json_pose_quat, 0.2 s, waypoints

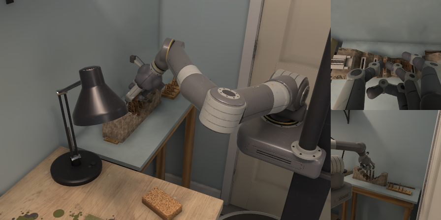R 613 131 987, 60 7 -79, 11 -99 0, 1, tips 0 -16 176, 30 51 178, 0 8 177, -30 -25 119. Base. Camera -121 1131 1686, 43 -74 -52, -86 -51 3
{"arm": {"position": [0.613, 0.131, 0.987], "rotation": [0.019, -0.946, -0.051, -0.320], "gripper": 0.001, "thumb": [0.000, -0.016, 0.176], "index": [0.030, 0.051, 0.178], "middle": [0.000, 0.008, 0.177], "ring": [-0.030, -0.025, 0.119]}, "base": [0.000, 0.000, 0.000]}

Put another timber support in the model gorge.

{"arm": {"position": [0.614, 0.133, 0.986], "rotation": [0.020, -0.948, -0.050, -0.312], "gripper": 0.000, "thumb": [0.000, -0.007, 0.173], "index": [0.030, 0.052, 0.178], "middle": [0.000, -0.004, 0.171]}}
